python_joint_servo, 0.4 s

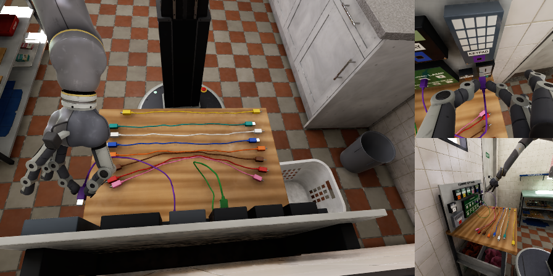R joints 63 57 39 108 33 -23 34, 681 -309 1037, 66 -17 -73, -29 -96 -3, 10, tips 0 -20 176, 30 94 176, 0 14 177, -30 95 176. Torso joints 968. Camera 863 -119 1565, -45 17 -88, 16 98 11
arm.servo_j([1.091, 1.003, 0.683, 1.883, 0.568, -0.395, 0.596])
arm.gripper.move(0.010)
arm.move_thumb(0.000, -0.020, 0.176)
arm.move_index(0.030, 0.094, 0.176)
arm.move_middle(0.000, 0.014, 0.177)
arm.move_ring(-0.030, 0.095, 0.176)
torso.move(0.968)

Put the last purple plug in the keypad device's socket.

arm.servo_j([1.073, 1.030, 0.663, 1.783, 0.495, -0.243, 0.512])
arm.gripper.move(0.000)
arm.move_thumb(0.000, -0.010, 0.172)
arm.move_index(0.030, 0.093, 0.176)
arm.move_middle(0.000, 0.001, 0.172)
arm.move_ring(-0.030, 0.094, 0.177)
